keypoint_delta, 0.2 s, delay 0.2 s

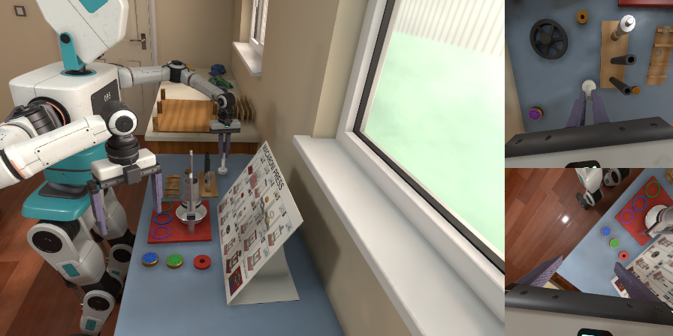R -252 519 625, 0 100 0, 73 0 68, 128. L -71 683 1307, 0 100 0, -95 0 -32, 15. Base. Camera 786, 4 49 87, 100 -9 0

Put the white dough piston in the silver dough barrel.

R500500500 L501440432514499503486500495 B500500500
